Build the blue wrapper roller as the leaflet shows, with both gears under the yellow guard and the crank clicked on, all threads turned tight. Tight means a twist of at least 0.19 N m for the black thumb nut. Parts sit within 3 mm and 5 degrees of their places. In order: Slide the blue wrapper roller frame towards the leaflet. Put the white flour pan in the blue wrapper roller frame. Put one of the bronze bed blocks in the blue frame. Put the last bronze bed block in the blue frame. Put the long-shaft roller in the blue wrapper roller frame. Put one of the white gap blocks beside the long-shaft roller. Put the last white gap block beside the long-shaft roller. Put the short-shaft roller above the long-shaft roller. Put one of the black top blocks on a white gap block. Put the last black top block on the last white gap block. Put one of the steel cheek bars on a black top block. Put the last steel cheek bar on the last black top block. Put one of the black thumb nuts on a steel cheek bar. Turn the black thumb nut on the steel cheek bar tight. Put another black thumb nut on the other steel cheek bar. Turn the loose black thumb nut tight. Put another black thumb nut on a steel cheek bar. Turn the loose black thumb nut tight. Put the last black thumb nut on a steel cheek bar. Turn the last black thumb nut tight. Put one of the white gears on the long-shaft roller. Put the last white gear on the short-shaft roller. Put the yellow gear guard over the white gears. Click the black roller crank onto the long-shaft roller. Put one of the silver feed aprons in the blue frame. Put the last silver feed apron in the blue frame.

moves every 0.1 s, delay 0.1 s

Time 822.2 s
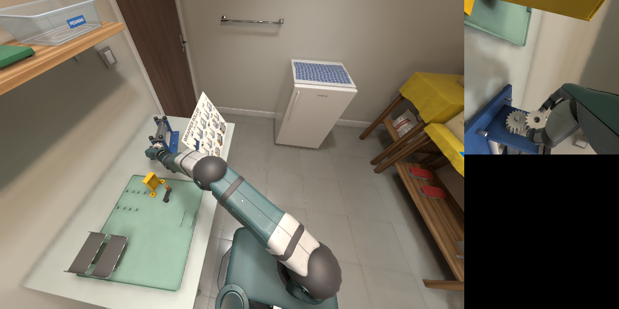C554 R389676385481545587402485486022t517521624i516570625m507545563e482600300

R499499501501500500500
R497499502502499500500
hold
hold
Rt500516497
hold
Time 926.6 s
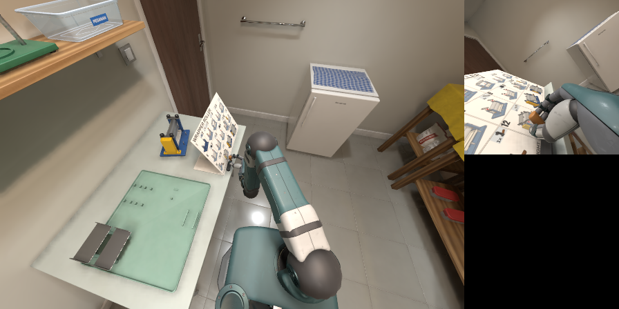C554 R495694380419514557558500582017t515530625i521563626m504562626e521602327

Rt500501499i500498499m500498499
Rt501510497i499494498m500497498
Rt502520493i499489495m501495496
Rt503525491i499486494m501493496
Rt502523492
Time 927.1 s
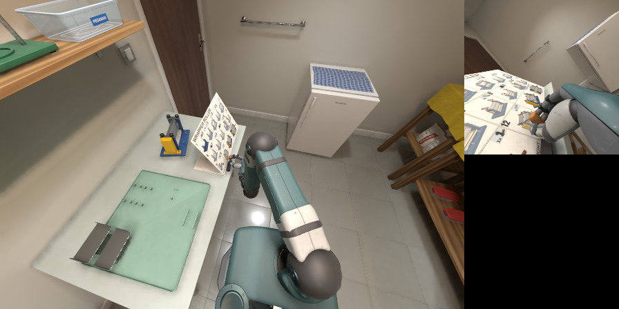C554 R495694380419514557558500582013t515532624i521560625m504560625e521602327

Ri499486495
hold
hold
R500487500
R501475497
R507474484
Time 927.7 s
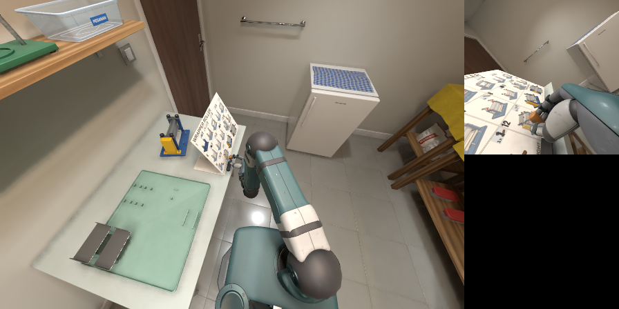C554 R495693380419514557558500582013t515532624i521560625m505560625e521600326

R512481469
R515490460
R515496458
R514500462500501501500
R511500470
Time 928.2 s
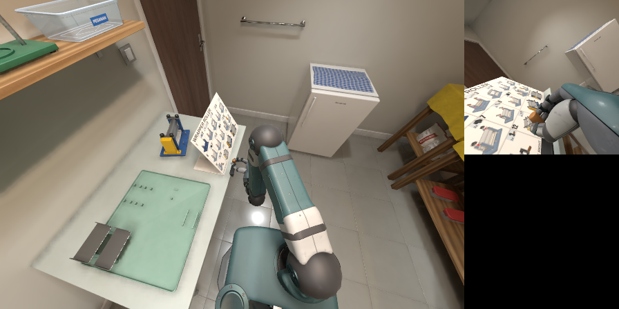C554 R501684365420515558558500581013t515532624i521560625m505560625e522592324

R505500483
R501500493
R499500499
hold
hold
